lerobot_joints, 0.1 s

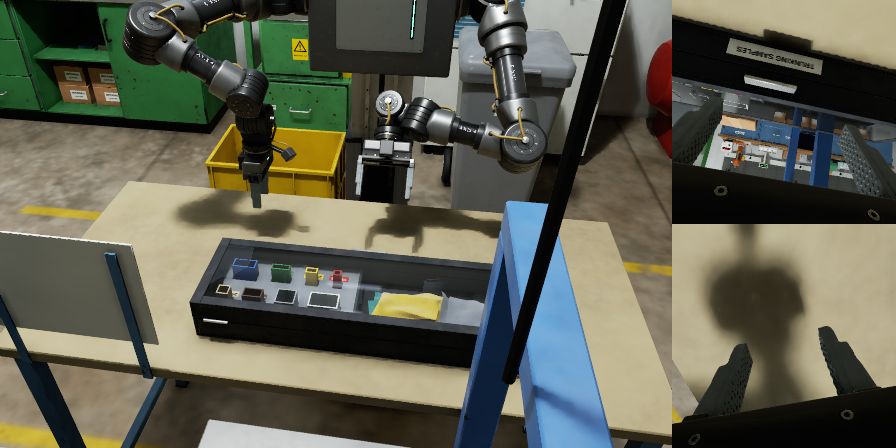R joints 90 37 -126 128 -60 -24 87, 374 -265 99, 5 -1 -100, 100 -2 5, 59. L joints 47 17 -92 128 -9 -111 -80, 423 41 167, 76 -1 -65, 2 100 0, 101. Torso joints 889. Base. Camera 1513 84 884, -80 -11 -60, -14 99 0
{"right_j1.pos": 90.4, "right_j2.pos": 36.9, "right_j3.pos": -126.2, "right_j4.pos": 128.4, "right_j5.pos": -60.2, "right_j6.pos": -24.2, "right_j7.pos": 86.7, "right_grip.pos": 53, "left_j1.pos": 47.3, "left_j2.pos": 17.0, "left_j3.pos": -92.4, "left_j4.pos": 128.4, "left_j5.pos": -8.9, "left_j6.pos": -111.1, "left_j7.pos": -80.2, "left_grip.pos": 92, "t1.pos": 888.7, "forward.pos": 0.0, "left.pos": 0.0, "turn_left.pos": 0.0}

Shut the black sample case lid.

{"right_j1.pos": 90.4, "right_j2.pos": 36.9, "right_j3.pos": -126.2, "right_j4.pos": 128.3, "right_j5.pos": -60.2, "right_j6.pos": -24.2, "right_j7.pos": 86.7, "right_grip.pos": 54, "left_j1.pos": 47.0, "left_j2.pos": 16.9, "left_j3.pos": -92.0, "left_j4.pos": 128.7, "left_j5.pos": -8.5, "left_j6.pos": -111.6, "left_j7.pos": -81.1, "left_grip.pos": 92, "t1.pos": 888.7, "forward.pos": 0.0, "left.pos": 0.0, "turn_left.pos": 0.0}
